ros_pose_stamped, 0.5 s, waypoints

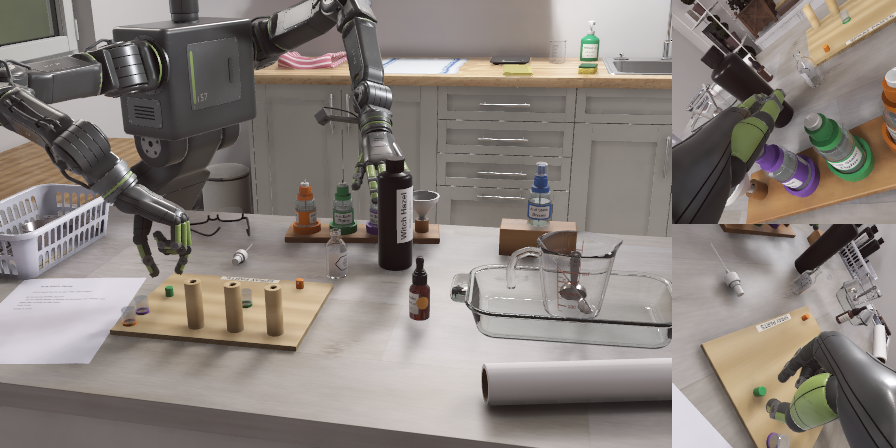R 466 -524 58, 11 -10 -99, 66 75 -1, 12, tips 15 28 125, 15 65 126, 6 44 74, -10 41 66, -22 39 60. L 585 -101 62, 12 -12 -99, -62 76 -17, 29, tips 56 -104 74, 27 -143 97, 5 -153 102, -17 -145 97, -40 -122 85. Base. Camera 1344 -1300 512, -55 77 -32, 82 57 -3
right_pose: {position: {x: 0.4655, y: -0.5238, z: 0.0578}, orientation: {x: 0.352, y: 0.933, z: -0.030, w: 0.068}}
right_gripper: {position: 0.0118}
right_thumb: {thumb_x: 0.0153, thumb_y: 0.0278, thumb_z: 0.1248}
right_index: {index_x: 0.0153, index_y: 0.0653, index_z: 0.1256}
right_middle: {middle_x: 0.0064, middle_y: 0.0439, middle_z: 0.0738}
right_ring: {ring_x: -0.0096, ring_y: 0.0405, ring_z: 0.0657}
right_little: {little_x: -0.0216, little_y: 0.0389, little_z: 0.0597}
left_pose: {position: {x: 0.5848, y: -0.1014, z: 0.0620}, orientation: {x: -0.335, y: 0.939, z: -0.076, w: 0.037}}
left_gripper: {position: 0.0293}
left_thumb: {thumb_x: 0.0555, thumb_y: -0.1038, thumb_z: 0.0741}
left_index: {index_x: 0.0265, index_y: -0.1431, index_z: 0.0968}
left_middle: {middle_x: 0.0046, middle_y: -0.1532, middle_z: 0.1018}
left_ring: {ring_x: -0.0175, ring_y: -0.1446, ring_z: 0.0971}
left_little: {little_x: -0.0401, little_y: -0.1224, little_z: 0.0852}
base: {forward: 0.0000, left: 0.0000, turn_left: 0.000}

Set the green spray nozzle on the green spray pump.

right_pose: {position: {x: 0.4647, y: -0.5232, z: 0.0507}, orientation: {x: 0.359, y: 0.930, z: -0.027, w: 0.069}}
right_gripper: {position: 0.0120}
right_thumb: {thumb_x: 0.0146, thumb_y: 0.0279, thumb_z: 0.1248}
right_index: {index_x: 0.0148, index_y: 0.0649, index_z: 0.1257}
right_middle: {middle_x: 0.0063, middle_y: 0.0438, middle_z: 0.0733}
right_ring: {ring_x: -0.0096, ring_y: 0.0406, ring_z: 0.0653}
right_little: {little_x: -0.0214, little_y: 0.0389, little_z: 0.0598}
left_pose: {position: {x: 0.5847, y: -0.1015, z: 0.0615}, orientation: {x: -0.335, y: 0.939, z: -0.076, w: 0.037}}
left_gripper: {position: 0.0297}
left_thumb: {thumb_x: 0.0566, thumb_y: -0.1041, thumb_z: 0.0742}
left_index: {index_x: 0.0265, index_y: -0.1432, index_z: 0.0967}
left_middle: {middle_x: 0.0043, middle_y: -0.1532, middle_z: 0.1023}
left_ring: {ring_x: -0.0173, ring_y: -0.1442, ring_z: 0.0976}
base: {forward: 0.0006, left: 0.0002, turn_left: 0.000}
